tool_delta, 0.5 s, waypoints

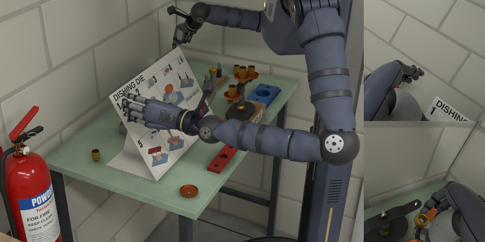R -40 813 1906, -34 94 -6, -16 0 99, 11, tips 15 29 124, 16 65 125, 7 45 63, -10 42 56, -22 42 51. L -108 685 1262, -42 18 89, 88 32 35, 96, tips 15 12 123, 21 -106 124, 4 -106 125, -13 -107 122, -28 -104 102. Base. Camera 989, -1 51 86, 100 2 0

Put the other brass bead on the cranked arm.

R573493513504500487489t501513496i502487496m500500500r500500500l500500500 L500500500 B500500500
